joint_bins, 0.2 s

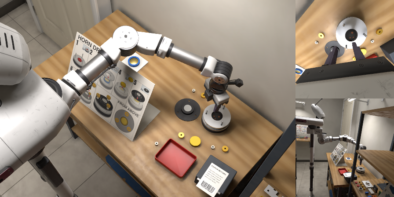R joints -5 101 106 74 75 78 -44, 771 -311 923, 0 1 -100, -37 -93 -1, 46. Torso joints 675. Base. Camera 62 -655 2195, 36 37 -85, 70 -72 -1

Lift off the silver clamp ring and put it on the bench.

131 123 130 118 132 126 148 106 128 128 128 128
